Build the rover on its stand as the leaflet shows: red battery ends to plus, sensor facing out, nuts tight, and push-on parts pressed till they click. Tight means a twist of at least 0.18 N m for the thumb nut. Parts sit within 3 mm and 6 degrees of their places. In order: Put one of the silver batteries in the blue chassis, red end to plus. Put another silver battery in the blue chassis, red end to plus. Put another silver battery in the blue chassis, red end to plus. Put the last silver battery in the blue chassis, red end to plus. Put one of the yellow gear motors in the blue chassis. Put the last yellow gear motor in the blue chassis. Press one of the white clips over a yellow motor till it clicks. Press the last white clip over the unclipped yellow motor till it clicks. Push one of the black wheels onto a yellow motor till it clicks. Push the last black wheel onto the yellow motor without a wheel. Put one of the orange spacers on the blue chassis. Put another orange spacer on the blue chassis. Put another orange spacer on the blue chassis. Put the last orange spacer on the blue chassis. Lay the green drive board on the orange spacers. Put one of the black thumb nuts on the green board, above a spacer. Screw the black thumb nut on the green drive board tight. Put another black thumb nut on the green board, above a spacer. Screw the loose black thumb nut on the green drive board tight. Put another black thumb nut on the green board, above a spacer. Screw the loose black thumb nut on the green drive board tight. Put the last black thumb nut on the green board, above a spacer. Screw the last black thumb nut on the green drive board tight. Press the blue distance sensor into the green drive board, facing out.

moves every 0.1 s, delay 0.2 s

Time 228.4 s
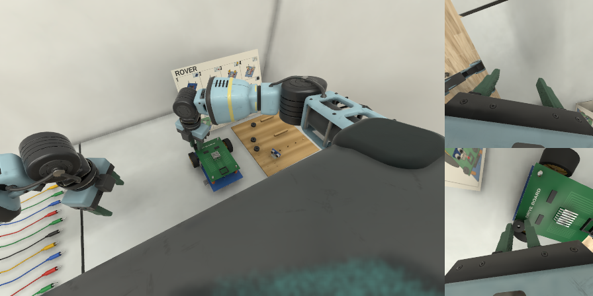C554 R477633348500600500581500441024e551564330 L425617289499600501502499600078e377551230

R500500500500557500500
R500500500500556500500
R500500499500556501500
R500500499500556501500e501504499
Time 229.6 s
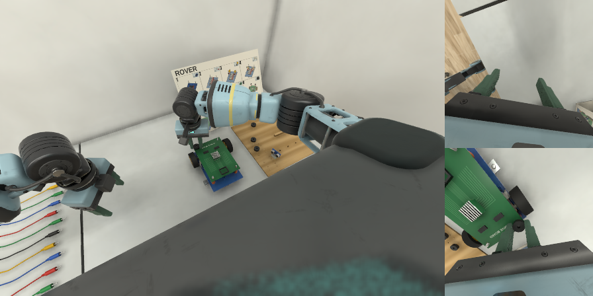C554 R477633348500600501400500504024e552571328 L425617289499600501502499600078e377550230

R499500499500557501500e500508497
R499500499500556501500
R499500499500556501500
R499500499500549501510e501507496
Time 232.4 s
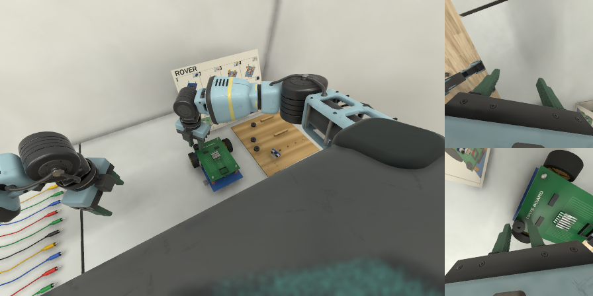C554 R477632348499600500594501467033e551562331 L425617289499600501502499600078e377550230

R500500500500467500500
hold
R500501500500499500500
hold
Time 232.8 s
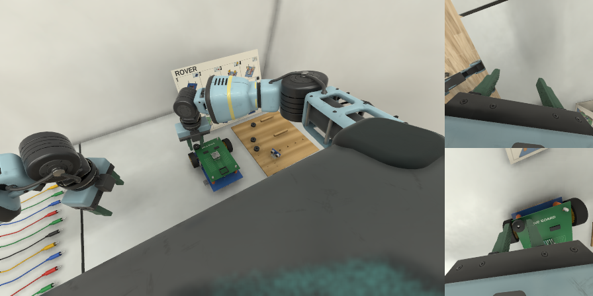C554 R477633348500600500593500537033e551561331 L425617289499600501502499600078e377550230

R500499500500504500467
R500500500500522500500
R500501500500543500500
R500501500500552500500
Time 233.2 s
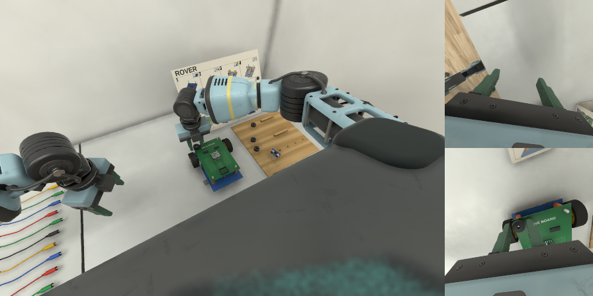C554 R477633348500600500593500536033e551561331 L425617289499600501502499600078e377551230

R500500500500554500500e501502500
R500500500500553500500
R500500500500553500500
R500500500500554500500
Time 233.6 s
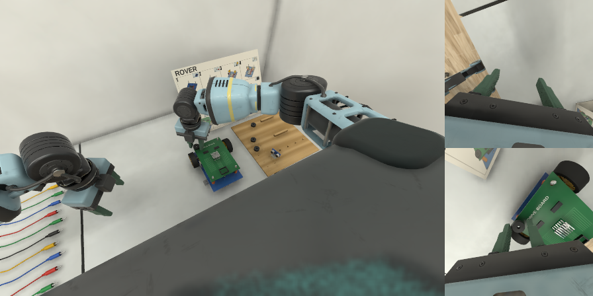C554 R477633348500600500594500466027e551563331 L425617289499600501502499600078e377551230

R500500500500554500500e500502499
R500500500500554500500
R500500500500554500500
R500500499500554501500
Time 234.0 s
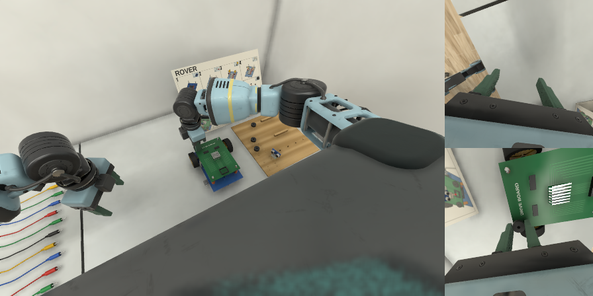C554 R477633348500600500540500408024e551565330 L425617289499600501502499600078e377550230

R500500499500554501500e501504499
R500499499500553500500
R500499499500552500500
R500499499500542500500
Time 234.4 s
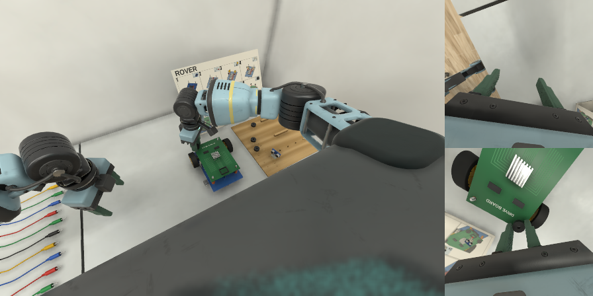C554 R477633348499600500461500408024e551567329 L425617289499600501502499600078e377550230

R500500499500531500500
R500500499500526500500e500500500
R500499499500525500500
R500499499500525500500
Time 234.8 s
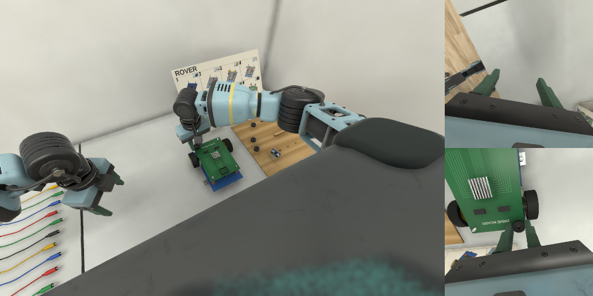C554 R477633348500600500414500450024e551570328 L425617289499600501502499600078e377551230

R500499499500525500500
R500499499500525500500
R500499499500525500500
R500499499500525501500
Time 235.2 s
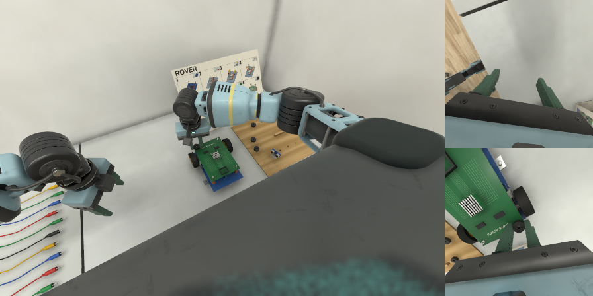C554 R477633348500600500401500486024e551570328 L425617289499600501502499600078e377551230

R500499499500525501500e501501500
R500499499500525500500
R500499499500524500500
R500499499500518501500
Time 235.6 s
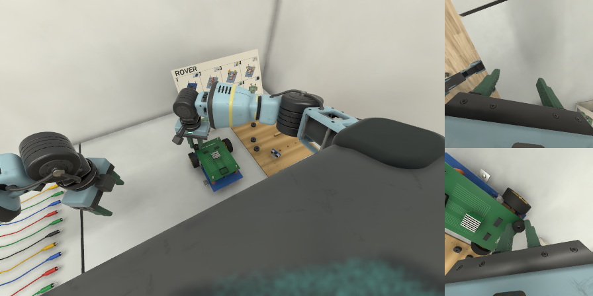C554 R477633348500600500403500523024e552572328 L425617289499600501502499600078e377550230

R500499499500512501500
R500499500500510500500
R499499500500509500500
R499499500500509500500
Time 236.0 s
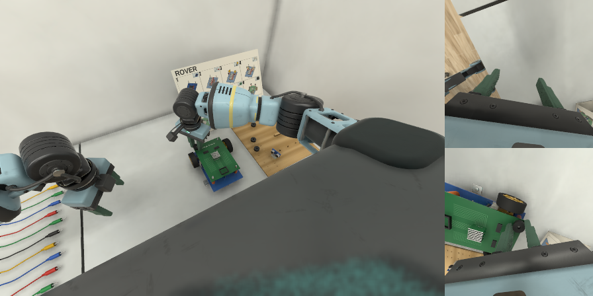C554 R477633348500600500413500548024e552573327 L425617289499600501502499600078e377550230

R500499500500509500500
R500499500500509501500
R500499500500509501500
R500499500500508500500
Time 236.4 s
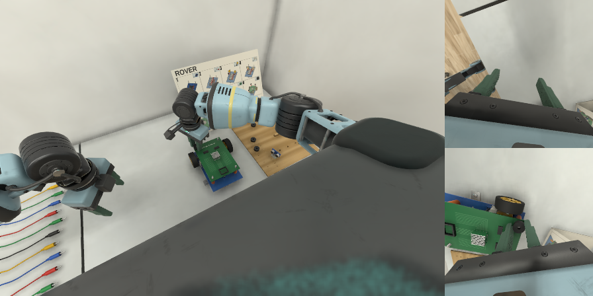C554 R477633348500600500420500560024e551574327 L425617289499600501502499600078e377551230

R500499500500508500500
R500499500500509500500e500498501
R500499500500510500500
R500499500500515500500
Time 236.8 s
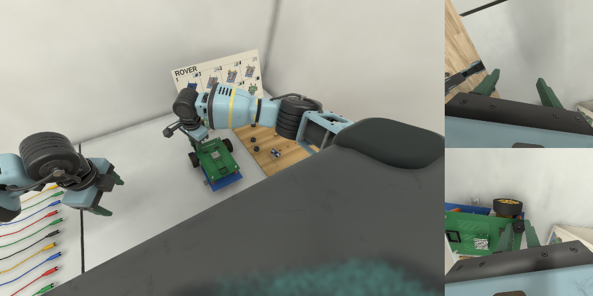C554 R477633348500600500428500569024e551574327 L425617289499600501502499600078e377551230

R500499500500521500500
R500499500500525500500
R500500500500500500500
hold
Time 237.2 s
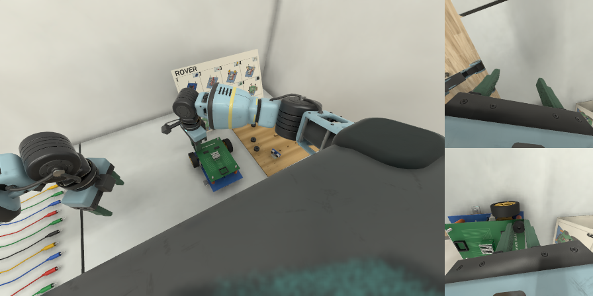C554 R477633348500600500445500584023e551575326 L425617289499600501502499600078e377550230

hold
hold
hold
R500500500500499500510
hold
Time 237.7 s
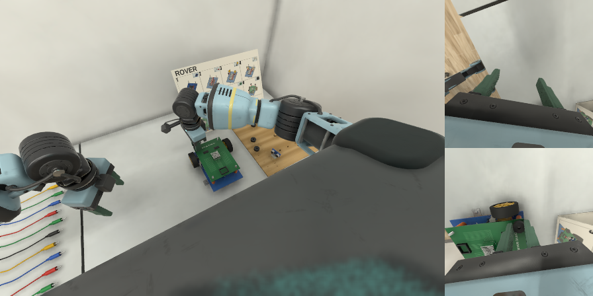C554 R477633348500600500446500584023e551575326 L425617289499600501502499600078e377550230

hold
hold
hold
R502494500
R505484502
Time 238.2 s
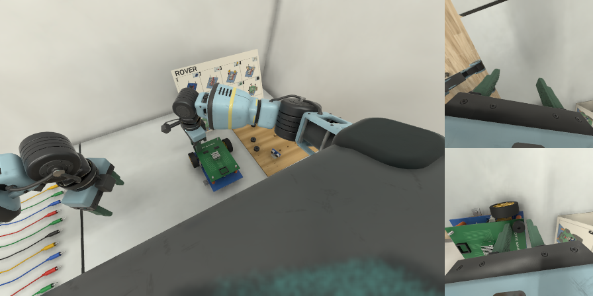C554 R477633348500600500445500584033e551575326 L425617289499600501502499600078e377551230

R516482507500492500500
R532488513500479500503
R545496517500471500500e541489506
R552501520500468500500
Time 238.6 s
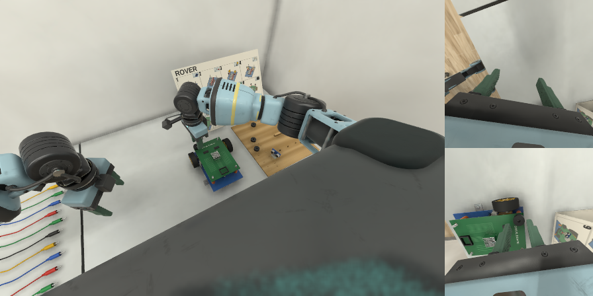C554 R480628349500600500441500581033e555573328 L425617289499600501502499600078e377550230

R555503521499466499500
R555504520499466499500
R555503521500466500500
R556503522500466500503
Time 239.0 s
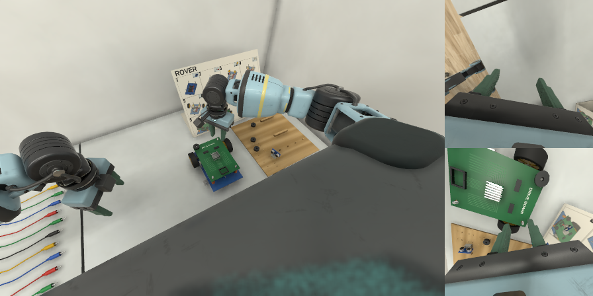C554 R502628358500600500411500545036e573569329 L425617289499600501502499600078e377551230

R554504521499466500500
R550507519499465500500e530489493
R540511515500473499500
R527515510501485499500
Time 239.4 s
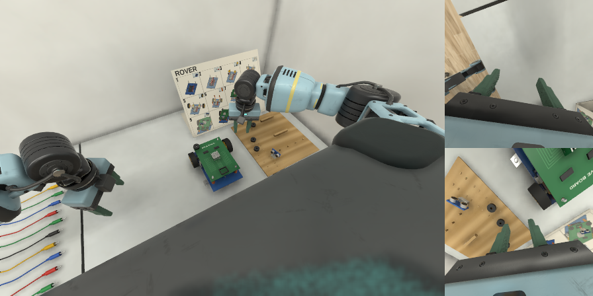C554 R526629367499600500400499495039e591566326 L425617289499600501502499600078e377551230

R514516506500494500500
R506515502
R501511500
R500508500
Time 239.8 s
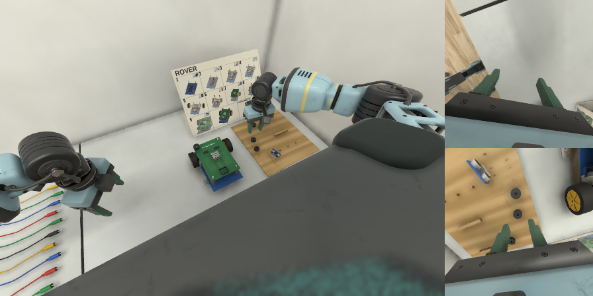C554 R539635372500600500405499469039e597564323 L425617289499600501502499600078e377550230

R500506500
R500504500
hold
hold
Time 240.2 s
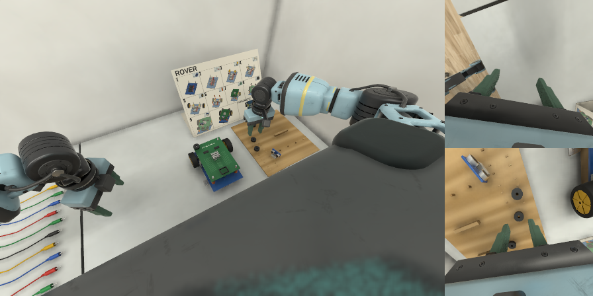C554 R539639372500600499405499469039e597566323 L425617289499600501502499600078e377550230

R500502499
R500511498
R500520497500501500500
R500520498
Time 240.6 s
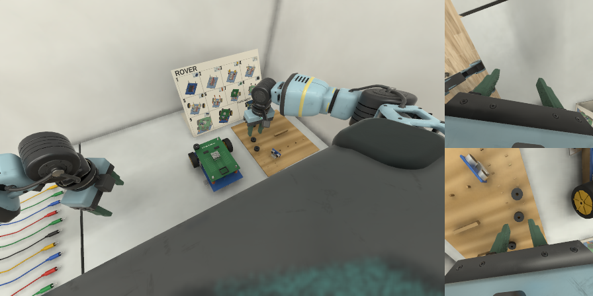C554 R539639372500600499405499469039e597566323 L425617289499600501502499600078e377550230

R500515499
R500510500
R500507500
R500505500
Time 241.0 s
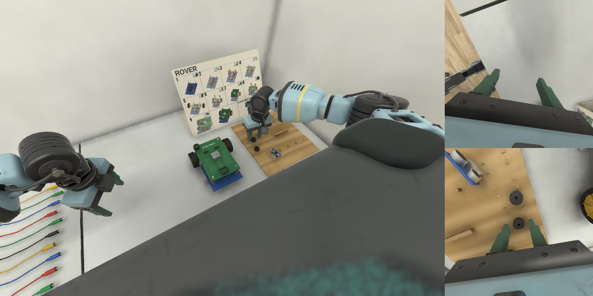C554 R539647371500600499405499470039e595570323 L425617289499600501502499600078e377550230

R500503500
hold
hold
R500500500500500500461
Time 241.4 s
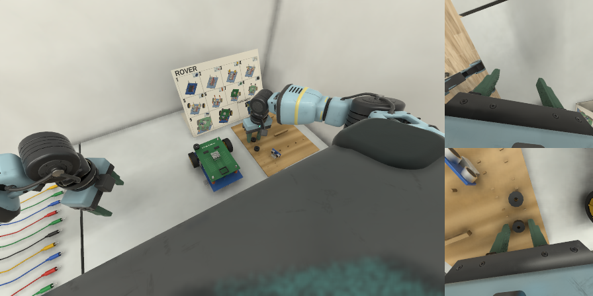C554 R539650371500600499405499470039e594571322 L425617289499600501502499600078e377550230

hold
hold
hold
R500498500
R498488500
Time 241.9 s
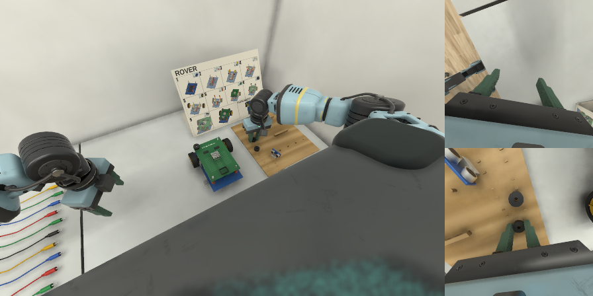C554 R539650371500600499405499470023e594571322 L425617289499600501502499600078e377550230

R496478499500497500500
R491478497500484500500
R487482496500469500500
R484484496500458500500e494491505
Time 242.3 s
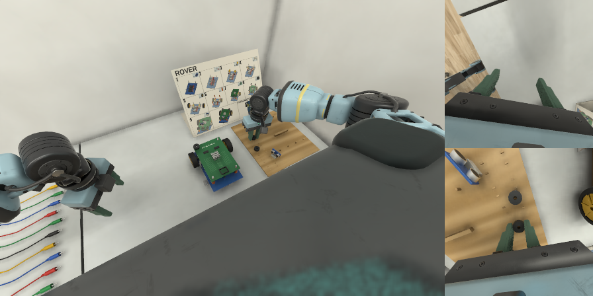C554 R538645371500600500405499468023e595569323 L425617289499600501502499600078e377550230

R483486495500452500500e492490506
R481486495500449500500
R480487494500448500500
R479486494500448500500
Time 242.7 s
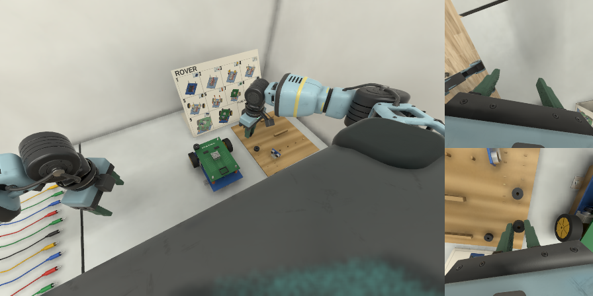C554 R532638369499600500439500421023e593566325 L425617289499600501502499600078e377550230

R478486494500448500500
R479487494500448500500e487492507
R479487494500448500500
R479486494500448500500
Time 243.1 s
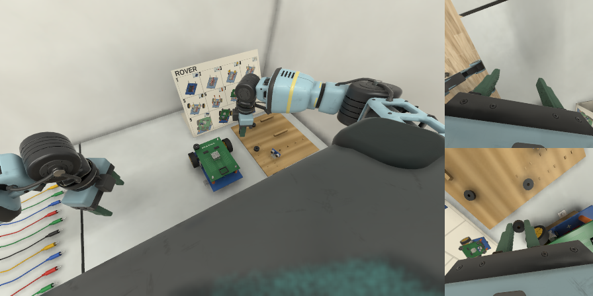C554 R523632366499600500513500401023e588564327 L425617289499600501502499600078e377551230

R479486494500448500500
R479486494500448500500
R479487494500448500500e485491505
R480488495500448500500e485490505
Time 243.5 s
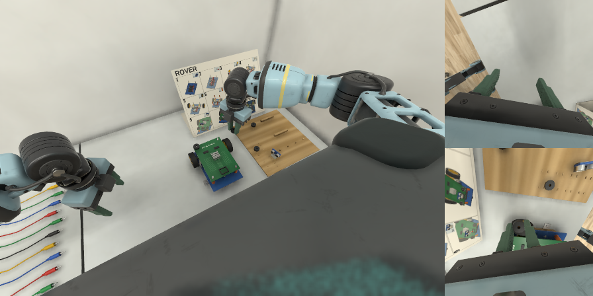C554 R513626364499600500580500440023e582561330 L425617289499600501502499600078e377550230

R482489496501449500500
R485493495500450500500
R486496496500454500500
R487503496500468500500
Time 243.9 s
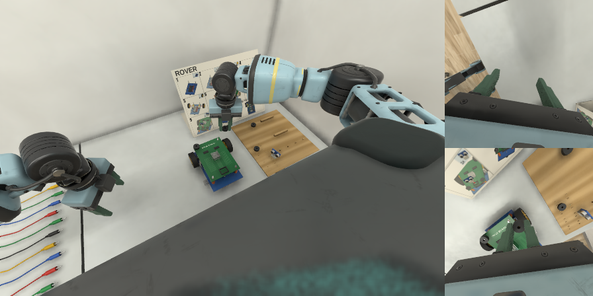C554 R505620361500600500599500514023e576557332 L425617289499600501502499600078e377551230

R488510496500484500500
R493514498500494500500
R498513499501498500500
R500509500
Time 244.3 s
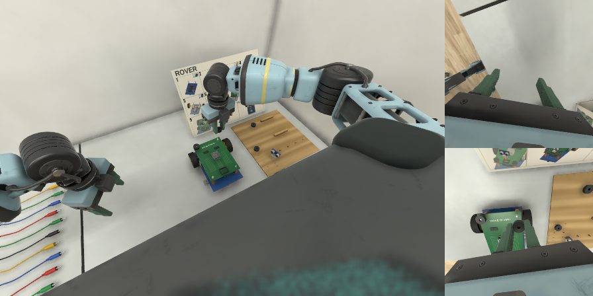C554 R499621360500600500581500559023e571558332 L425617289499600501502499600078e377551230

R500507500500500500500
R500505500
R500503500
hold
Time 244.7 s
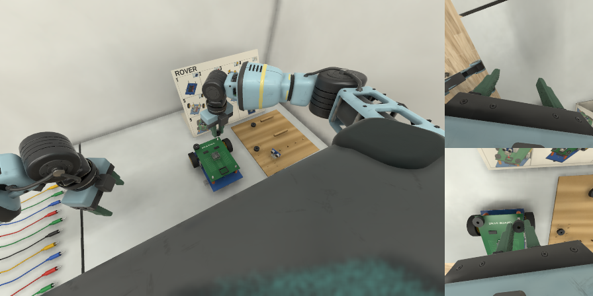C554 R498626359500600501580500561023e570560332 L425617289499600501502499600078e377551230

hold
R500500500
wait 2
R500502500
R500505500
R500506500
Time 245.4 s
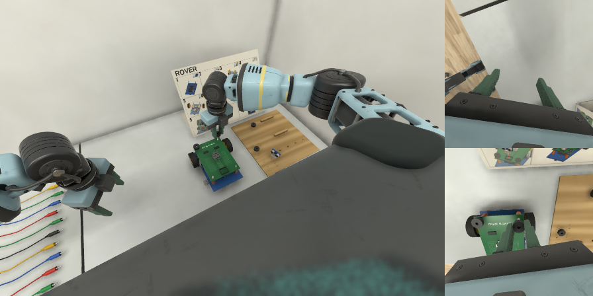C554 R498627359500600500580500560023e570561332 L425617289499600501502499600078e377550230

R500506500
R500505500
R500505500
R500504500
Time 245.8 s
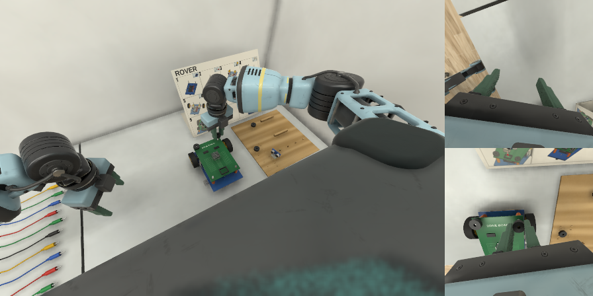C554 R498629359500600500580500560023e570562332 L425617289499600501502499600078e377551230

R500504500
R500505500e499499501
R500505500e499499500
R500503500e499500500
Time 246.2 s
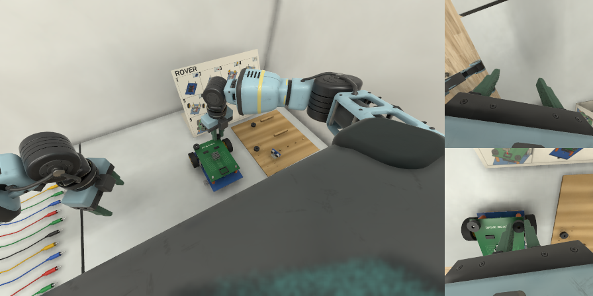C554 R498631359500600500580500560023e569563331 L425617289499600501502499600078e377550230

hold
hold
R500500500500524500500
R500500500500547500500
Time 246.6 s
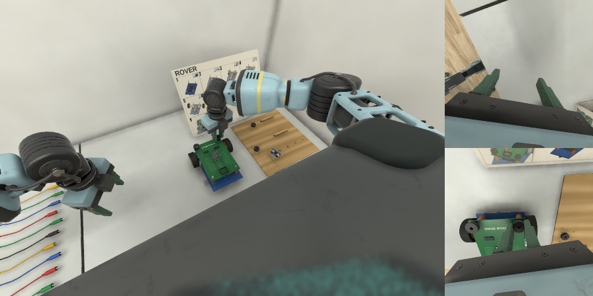C554 R498632359500600500580500560023e569562332 L425617289499600501502499600078e377551230

R500500500500555500500
R500500500500556501500e501503499
R500500500500557501500
R500500500500556500500
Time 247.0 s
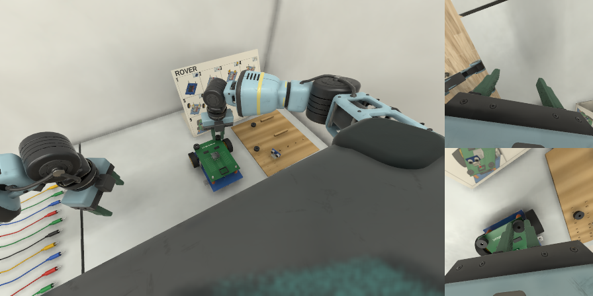C554 R498632359500600500600500509023e569564331 L425617289499600501502499600078e377550230

R500500500500556501500
R501500500500557501500e501503499
R501500500500557501500
R501500500500556500500
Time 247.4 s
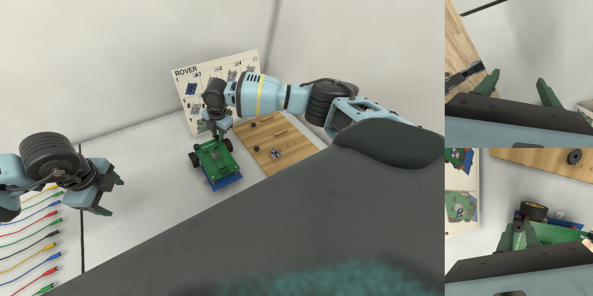C554 R498632359500600500572500431023e569566330 L425617289499600501502499600078e377551230

R500500500500557500500
R500500499500557501500e501504499
R500500499500557501500
R500500499500556500500
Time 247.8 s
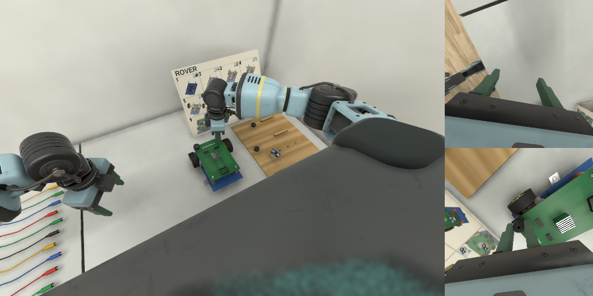C554 R498632360500600500495500400023e569569330 L425617289499600501502499600078e377551230

R500500499500556500500
R500500499500556501500e500505498
R500500499500557501500
R500500499500557501500
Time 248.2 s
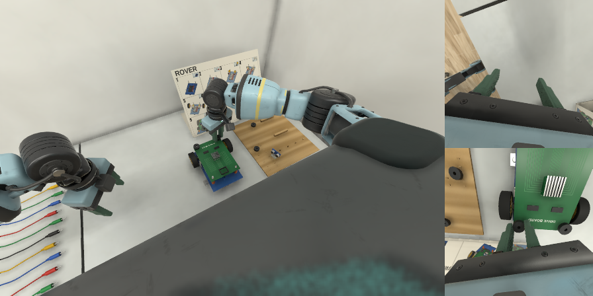C554 R498632359500600500422500438023e569571329 L425617289499600501502499600078e377551230

R500499499499556501500
R499499499499556501500e499506498
R499499499500557501500
R499499499500557501500
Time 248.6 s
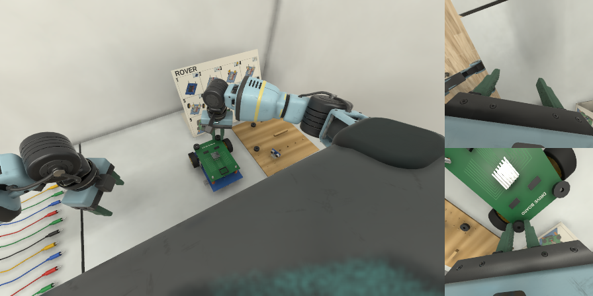C554 R499632360500600500402500519023e569574327 L425617289499600501502499600078e377551230

R499499499500557501500e498507497
R499499500500556501500
R499499500500556501500
R499500500500549501510
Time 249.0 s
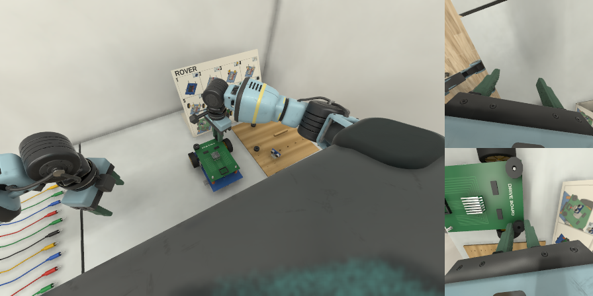C554 R499632359500600500450500587023e568577326 L425617289499600501502499600078e377550230

R500499500500510500500e501499501
R500499500500467500500
R500500500500447500500
R500500499500444500500
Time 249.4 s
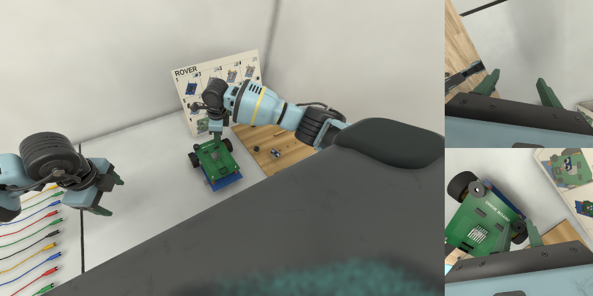C554 R498632359500600499503501600033e568580325 L425617289499600501502499600078e377550230

R500500500500444500500e503490504
R501500500500443500500
R501500501500444500500
R500501500500444500500
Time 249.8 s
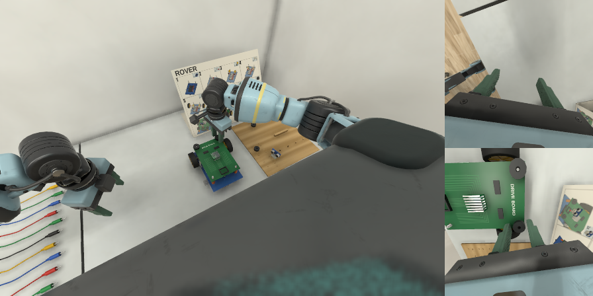C554 R498632359500600500429500570033e569576327 L425617289499600501502499600078e377550230

R500500500500444500500
R500500499500443499500e501490504
R500500500500444499500
R500499501500444500500
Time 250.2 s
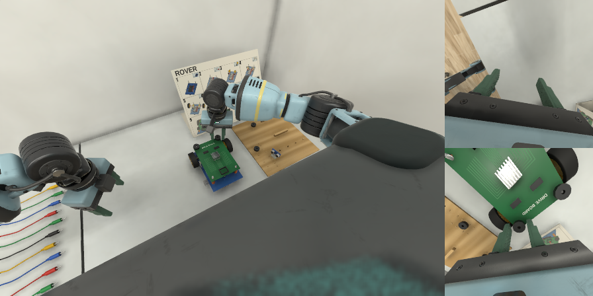C554 R498632359499600500400499493033e569573328 L425617289499600501502499600078e377551230

R501500500500444500500
R501500500500443499500
R500500500500443499500e499492503
R500500500500444500500
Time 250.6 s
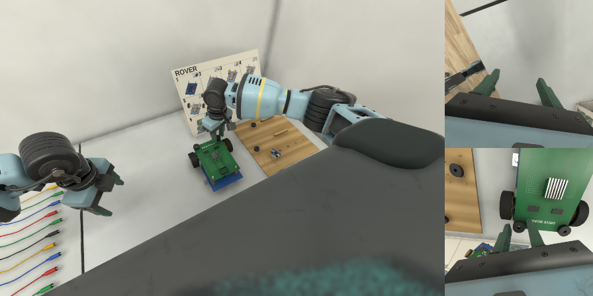C554 R499632359499600500440500420033e570570329 L425617289499600501502499600078e377550230

R500499501500444500500
R500500500500444500500
R500500500500443500500
R500500500500443499500e499492502
